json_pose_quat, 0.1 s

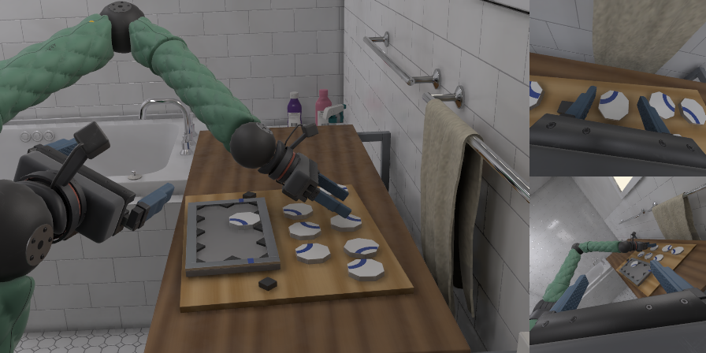R 630 -50 1150, 8 99 -10, 91 -12 -41, 110. L 838 460 902, 81 13 -58, 15 -99 0, 73. Base. Camera 949 -695 1404, -21 91 -36, 98 21 -4
{"right": {"position": [0.630, -0.050, 1.150], "rotation": [0.548, -0.638, -0.376, -0.388], "gripper": 0.110}, "left": {"position": [0.838, 0.460, 0.902], "rotation": [0.036, -0.885, -0.068, -0.460], "gripper": 0.073}, "base": [0.000, 0.000, 0.000]}

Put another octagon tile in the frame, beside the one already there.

{"right": {"position": [0.628, -0.049, 1.151], "rotation": [0.548, -0.638, -0.377, -0.388]}, "left": {"position": [0.840, 0.461, 0.900], "rotation": [0.040, -0.882, -0.074, -0.463]}}
